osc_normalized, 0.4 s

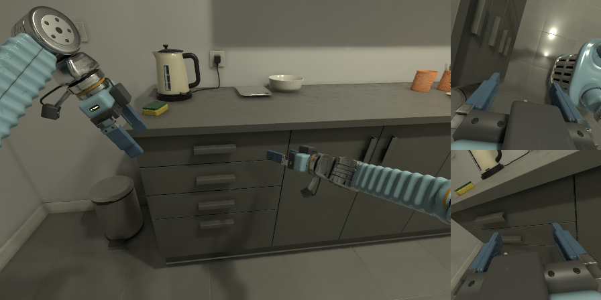R 641 -270 67, 88 41 -24, 35 -91 -24, 94. L 509 141 215, 15 -41 -90, -99 -11 -12, 94. Camera 63 -11 421, 87 -10 -49, -11 -99 0

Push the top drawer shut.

done
